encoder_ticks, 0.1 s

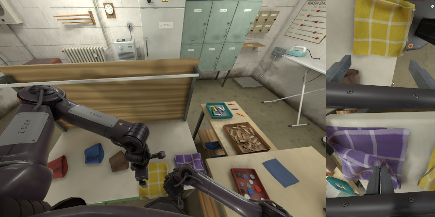R joints 18 23 -69 106 -67 -100 -60, 333 -71 849, 50 -27 -82, -17 90 -40, 2. L joints 91 38 -114 134 -71 -15 109, 280 125 959, -2 0 -100, -96 -28 2, 107. Torso joints 835. Base. Head 9 45. Camera 135 13 1549, 70 11 -70, 15 -99 0
2254,2315,1257,3249,1282,906,1362,2,3085,2478,745,3567,1235,1880,3292,107,835,0,0,2048,2145,2556

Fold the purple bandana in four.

2268,2310,1222,3233,1285,899,1389,4,3085,2478,745,3567,1236,1880,3292,107,835,0,0,2048,2145,2556
